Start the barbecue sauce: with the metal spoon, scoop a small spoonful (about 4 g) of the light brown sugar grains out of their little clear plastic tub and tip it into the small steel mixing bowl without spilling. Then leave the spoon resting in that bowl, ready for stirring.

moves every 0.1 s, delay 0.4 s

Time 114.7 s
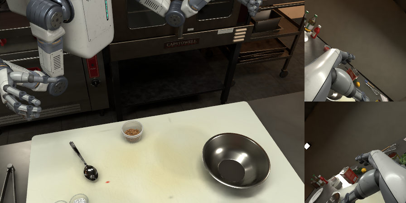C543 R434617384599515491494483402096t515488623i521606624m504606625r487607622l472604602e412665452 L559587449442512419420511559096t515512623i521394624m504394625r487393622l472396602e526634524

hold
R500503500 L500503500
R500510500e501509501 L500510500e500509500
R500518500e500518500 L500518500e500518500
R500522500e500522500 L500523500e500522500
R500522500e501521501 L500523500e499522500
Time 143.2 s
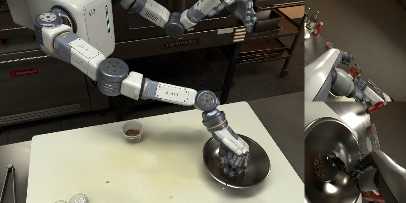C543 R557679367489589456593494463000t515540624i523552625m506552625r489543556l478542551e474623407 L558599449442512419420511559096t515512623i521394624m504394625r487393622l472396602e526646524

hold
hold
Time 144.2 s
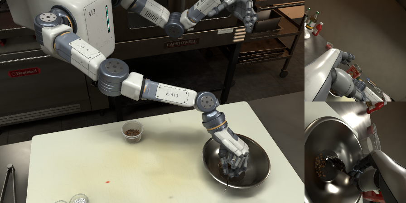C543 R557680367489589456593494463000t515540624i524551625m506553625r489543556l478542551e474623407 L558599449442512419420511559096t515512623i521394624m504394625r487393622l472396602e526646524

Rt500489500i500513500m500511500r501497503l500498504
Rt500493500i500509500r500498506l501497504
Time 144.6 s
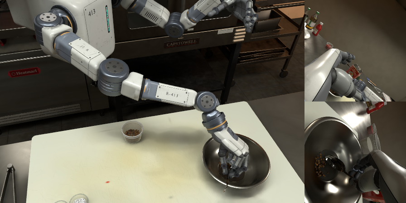C543 R557680367489589456593494463002t515537624i524553625m506555625r489543556l478542551e474623407 L558599449442512419420511559096t515512623i521394624m504394625r487393622l472396602e526646524

Rt500496500i499505500m500504500r500500502l500500503
R500498501m500504500r500500502
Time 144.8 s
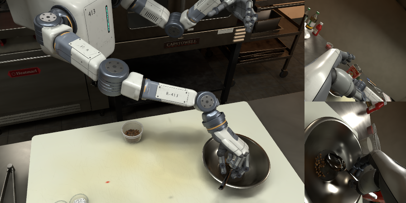C543 R557680367489589456593494463017t515530624i524562625m506562625r490541558l478541552e474623407 L558599449442512419420511559096t515512623i521394624m504394625r487393622l472396602e526646524

R501496503t500494500i500506500m500506500r500500502l500500502
R501492505r500500502
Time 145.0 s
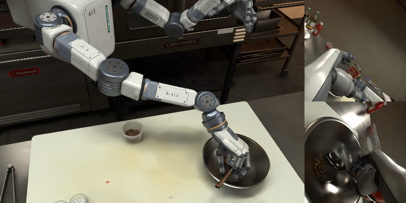C543 R557680367489589456593494463023t515528624i524565625m506565625r490540561l478539555e474623407 L558599449442512419420511559096t515512623i521394624m504394625r487393622l472396602e526646524

R501487506t500495500i500505500m500505500r500500502l501500501
R501476505
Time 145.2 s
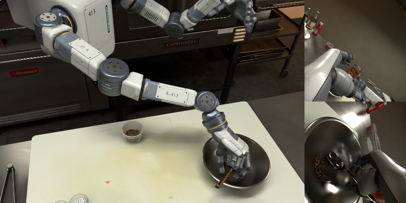C543 R557680367489589456593494463024t515527624i524566625m506566625r490540563l478539557e474623407 L558599449442512419420511559096t515512623i521394624m504394625r487393622l472396602e526646524

R500467506t500495500i500505500m500505500
R493463509500500501500
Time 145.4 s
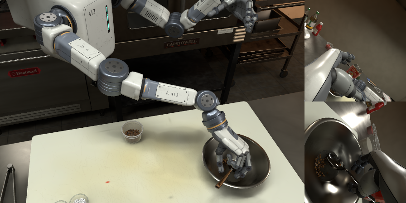C543 R557679368489589456593494463031t515524624i524570625m506570625r490540564l478539558e474623407 L558599449442512419420511559096t515512623i521394624m504394625r487393622l472396602e526646524

R484462511t500495500i500505500m500505500
R475463515
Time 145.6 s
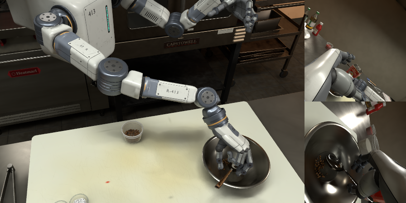C543 R557677369489589456593494463037t515521624i524573625m506573625r490540565l478539559e474622406 L559599449442512419420511559096t515512623i521394624m504394625r487393622l472396602e526646524

R469465517t500495500i500505500m500505500e474480477 Le500500500
R472473515e478483483
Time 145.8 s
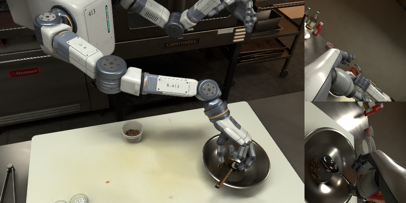C543 R557670370489589456593493463042t515519624i524576625m506575625r490540566l479539560e473618404 L559599449442512419420511559096t515512623i521394624m504394625r487393622l472396602e526646524

R479482511
R490492506
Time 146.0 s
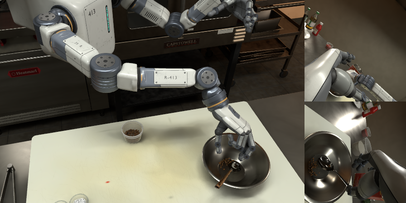C543 R554662373489589456593494463047t515516624i524578625m506578625r490540566l479539560e470614400 L559599449442512419420511559096t515512623i521394624m504394625r487393622l472396602e526646524

R497498502
hold
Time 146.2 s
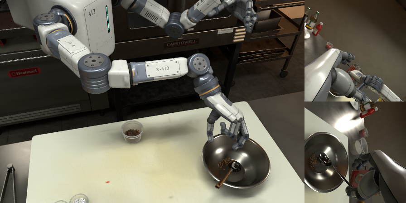C543 R548654377489589456593493464052t514514624i524581625m506581625r490540566l479539560e464610395 L558599449442512419420511559096t515512623i521394624m504394625r487393622l472396602e526646524

hold
hold
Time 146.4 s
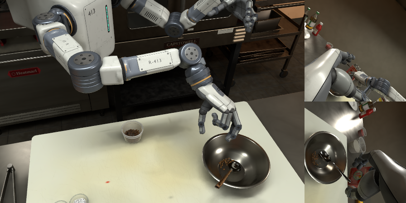C543 R543649379489589456593494464056t514512624i524583625m506583625r490540566l479539560e460608393 L558599449442512419420511559096t515512623i521394624m504394625r487393622l472396602e526646524

hold
hold
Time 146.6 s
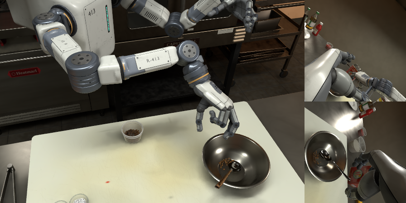C543 R543649380489589457593494463056t514511624i524583625m506583625r490540566l479539560e460608392 L558599449442512419420511559096t515512623i521394624m504394625r487393622l472396602e526646524

hold
hold
